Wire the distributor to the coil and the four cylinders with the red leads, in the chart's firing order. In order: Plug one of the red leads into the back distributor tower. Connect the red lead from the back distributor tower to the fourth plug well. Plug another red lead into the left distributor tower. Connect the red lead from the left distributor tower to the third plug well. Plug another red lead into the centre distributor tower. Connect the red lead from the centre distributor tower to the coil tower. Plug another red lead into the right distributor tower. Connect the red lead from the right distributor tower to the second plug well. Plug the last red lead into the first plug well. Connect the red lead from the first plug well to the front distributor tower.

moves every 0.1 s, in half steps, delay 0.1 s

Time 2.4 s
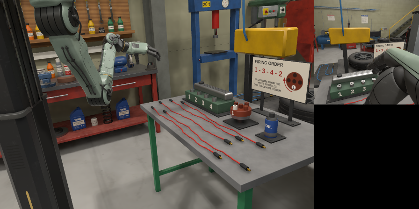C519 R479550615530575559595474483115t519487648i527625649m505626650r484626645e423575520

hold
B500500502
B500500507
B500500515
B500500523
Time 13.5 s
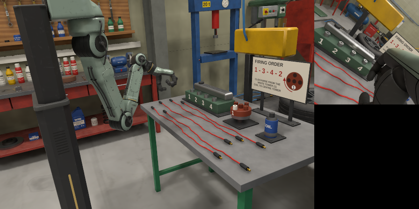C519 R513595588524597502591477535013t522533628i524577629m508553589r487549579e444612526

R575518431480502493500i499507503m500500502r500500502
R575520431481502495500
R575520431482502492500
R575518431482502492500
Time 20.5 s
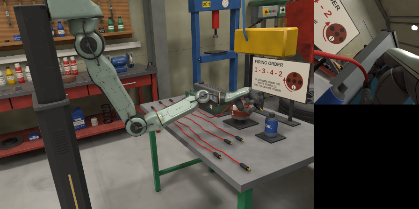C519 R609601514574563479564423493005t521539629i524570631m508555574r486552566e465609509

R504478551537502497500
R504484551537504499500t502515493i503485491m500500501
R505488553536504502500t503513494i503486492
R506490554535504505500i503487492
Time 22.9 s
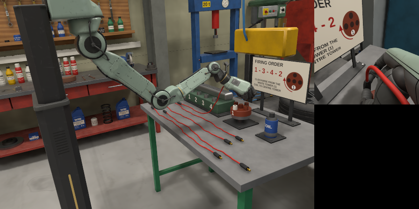C519 R615608568545581537565499424004t521539629i524570632m508555574r486552566e492588532

hold
hold
hold
hold
R498506497
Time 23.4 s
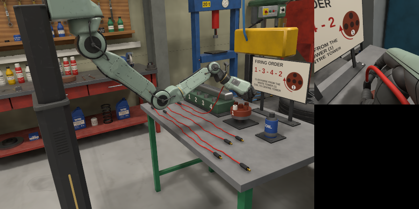C519 R615608568545581537565499424005t521539629i524570632m508555575r486552567e492588532

R498514492
R499512494
R501508497
R500510500
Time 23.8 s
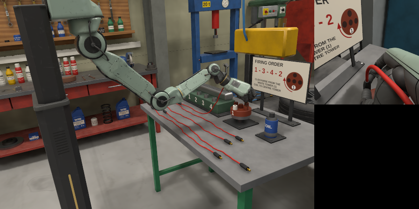C519 R615610567545581538565499424005t521539629i524570632m508555575r486552567e492589532

R499514498t503516493i503485491m500499501r500499501
Rt504518491i504482489
Rt504521489i505480487
Rt504523488i505478486
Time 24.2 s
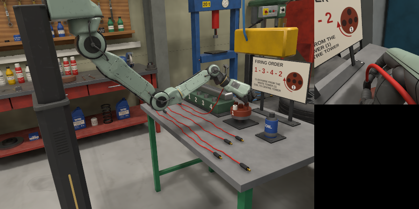C519 R615611567545581538565499424004t521539629i524570632m508554576r486552568e491589531

Rt504526486i505476484
R500504500t504528484i506474481
R503510501498500501500
R503518501498502504500t505528484
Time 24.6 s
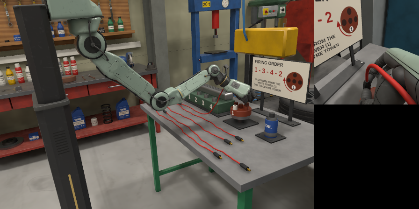C519 R615611567545581537565499424004t521539629i525570632m508554576r486552568e491589531

R503528501498516504500
R504536502499530503500
R502534503498536501500
R502532503498532501500
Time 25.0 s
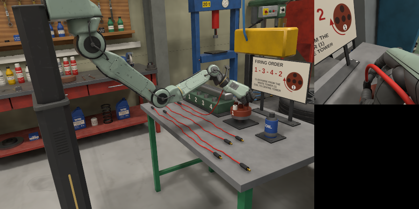C519 R615613567551581529550499414004t520539628i525570631m508554576r486552568e493585536

R504532500498508504500
R506532499498480504500
R505532497499466503500
R506532499499468503500
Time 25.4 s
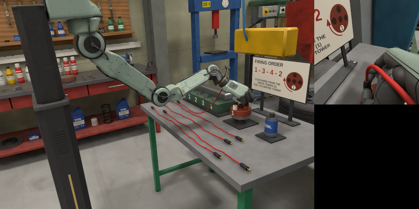C519 R615613567548581532557499418004t522538628i525570631m508554576r486552568e492587534

R504532500499494503500
R504528502499520503500
R501516502498520504500
R500504500
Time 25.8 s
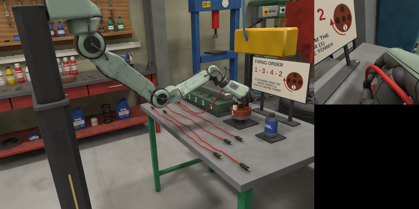C519 R615613567549582530554499416004t521538628i525569631m508554576r486552568e493586535

R501500497
R501498497
R502504499
R502508499
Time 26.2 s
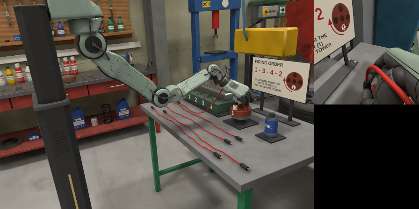C519 R615613567548582530553499416004t521538629i525569632m508554576r486552568e493586535

R502510499
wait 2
Rt505525486i505477484m500500501
Rt503514494i502490492m500499506r500498505
Rt502499499i499505498m500499510r500497508
Rt501494501i498511499m500501509r500499507
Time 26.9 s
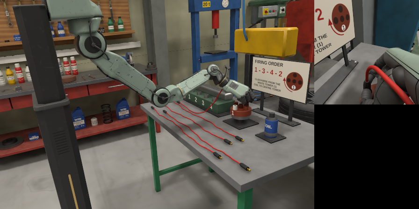C519 R615613567549582530554499416004t521538628i525570631m508553579r486550570e493586535

Rt501492501i498512500m500500508r500499507
Rt501493501m500500503r500499505
Rt501497500i500502500m500499503
Rt500501500
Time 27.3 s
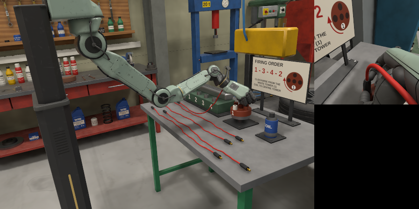C519 R615615566548582530553499415018t523531629i523582630m508553588r487548579e493586535

R491492496
R479476487
R465464479502496499500
R452458473504492495500
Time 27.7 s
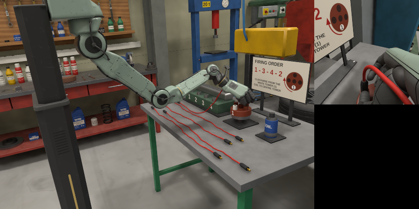C519 R612611565548582530554499416016t522532629i523581630m508552589r486548580e490590533

R445458470504490491500
R437462472506488490500
R425472474506486490500
R414478476507486489500
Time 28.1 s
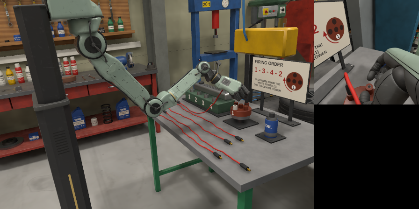C519 R599602559551578537560498420016t522532629i523581630m508552589r486548580e477601526

R403482476507484489500
R395484475507482489500
R392486478509480488500
R391486480507480489500
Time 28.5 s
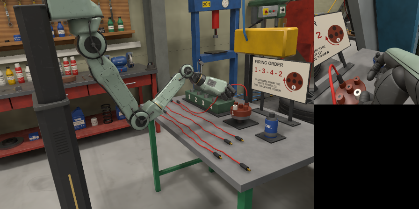C519 R574597554552570549571496430016t522532629i523581630m508552589r486548580e457611516

R391488487507482491500
R391490499507482491500
R391492512507480491500
R395494527506480494500
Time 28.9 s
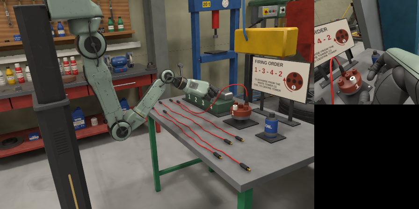C519 R553595553550564558578494438016t522532629i523581630m508552589r486548580e435616506

R400498542504480495500
R408502556502480496500
R418508569502482499500
R426510580502482499500
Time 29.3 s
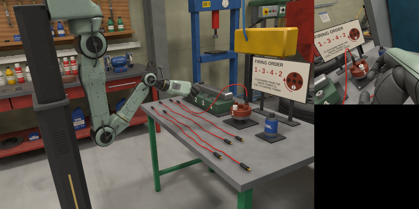C519 R532594563544561565586492449016t522532629i523581630m508552589r486548580e422616498

R435512591499480498500
R444512598497480499500
R452514600496480500500
R456514602494480501500
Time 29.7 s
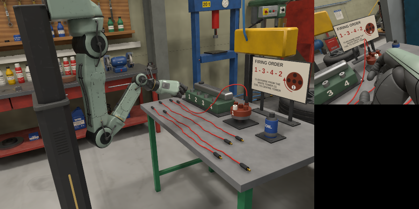C519 R518596583536562570592491461016t522532629i523581630m508552589r486548580e425616498

R457516604492480502500
R459516605490480503500
R465516606489480504500
R476518609486480504500
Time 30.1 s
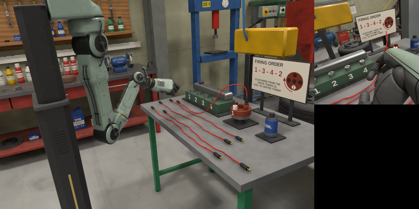C519 R508600605525567569596490475016t522532629i523581630m508552589r486548580e431616509

R486520610483480503500
R497522610483480503500
R511524610483480503500
R526526608480480502500
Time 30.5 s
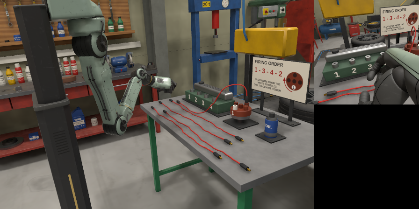C519 R505605629514576563599490490016t522532629i523581630m508552589r486548580e439613528

R538526605479480503500
R549526599479482503500
R559526588479482500500
R562530578478482499500
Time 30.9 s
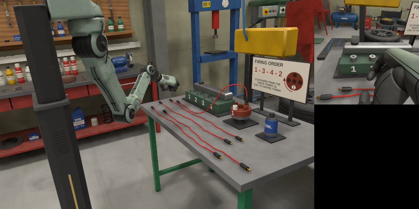C519 R515613653503587550599492508016t522532629i523581630m508552589r486548580e450603548

R554540565480484498500
R547552556481486499500
R535562544481486499500
R524570533483486498500
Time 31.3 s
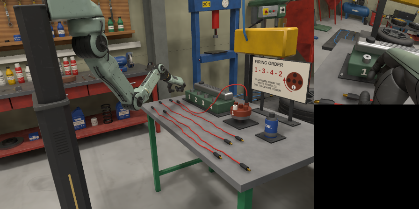C519 R524622664499593537598493520016t522532629i523581630m508552589r486548580e458593560

R512568521489490497500
R504554511496496498500
R501534502
R502514499
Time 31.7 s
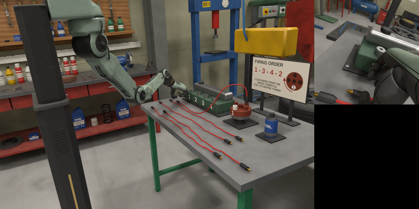C519 R526635668498595530596494526016t522532629i523581630m508552589r486548580e460590563

hold
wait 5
R502500499
hold
hold
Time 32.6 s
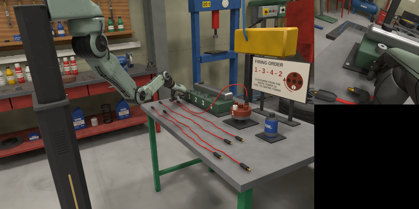C519 R527636668498595530596494526016t522532629i523581630m508552589r486548580e460591563

R500502500
R503512505500498500500
R505522509500496500500
R507526508
R507524505
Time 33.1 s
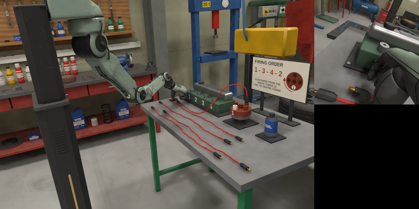C519 R527639669497595530596494528016t522532629i523581630m508552589r486548580e461589564

R514514504
R521506504
R522500506
R525500506
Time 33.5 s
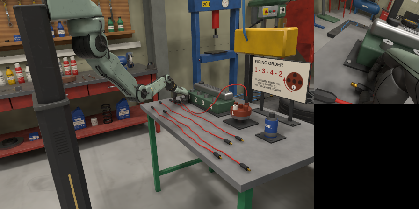C519 R529642670498595531596493528014t522532629i523577630m508552589r486548580e462588565

R525502506i499505501
Ri499508502
R519502505i498511502
Ri498513502
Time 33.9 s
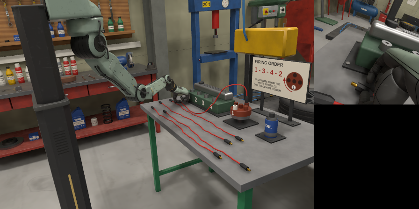C519 R530642670501595532596490527011t522532629i524573630m508552589r486548580e462588565

Ri498514502
Ri498515502
Ri498516501
Ri498517501
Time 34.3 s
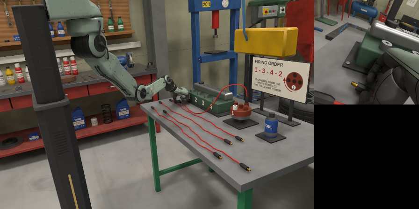C519 R530642670501595532596490527013t522532629i524575630m508552589r486548580e462588565

Ri498517501
Ri498517501
R524496505i498517501
Ri498517500
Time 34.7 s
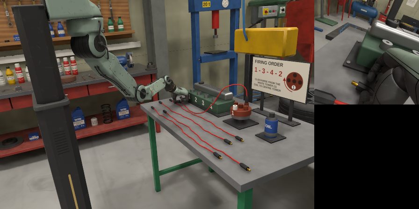C519 R530643670502595532596489527014t522532629i523578630m508552589r486548580e461588564

Ri498517500
Ri498517500
hold
Ri498517501
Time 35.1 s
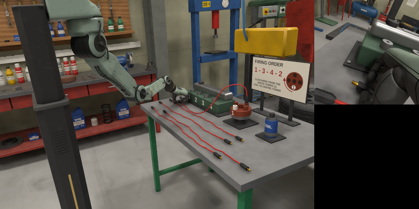C519 R529643670502595531596490527015t522532629i523580630m508552589r486548580e461589564

hold
R524494505496502509500t500499500
R515496505496510509500i498517500
R505498504498518508500
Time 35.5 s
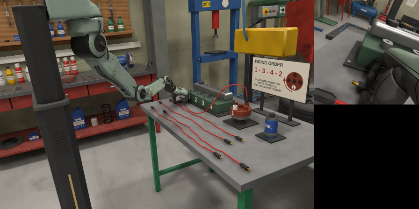C519 R529643670502595531596490525016t522532629i523582631m508552589r486548580e461588565

R504506502498518508500
R506512503498512508500i499510500
R510512501i499506500
R511512498i499503500
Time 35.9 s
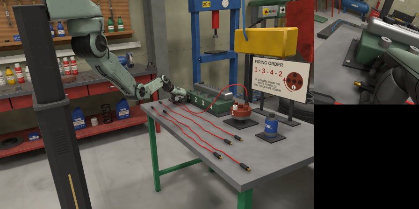C519 R528643671504595530598491515020t522532628i522590631m508552589r486548580e460586568

Ri500501500
Ri500499500
Ri500498500
Rt501500500i500497500
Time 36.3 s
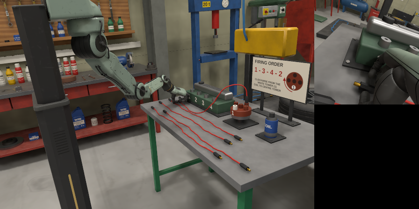C519 R528643671504595530599492515020t522531629i522588631m508552589r486548580e460586568

Ri500497500
Ri500497500
R503512501499500503500i500497500
R503510501t500502499
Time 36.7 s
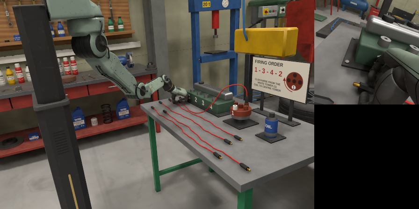C519 R529644671502595530599493515019t523530629i523583631m508552589r486548580e461585568

Rt500501500i500498500
R500500500t500504500i501496500
R500492500t500505500i501495500
R501492502i501495500
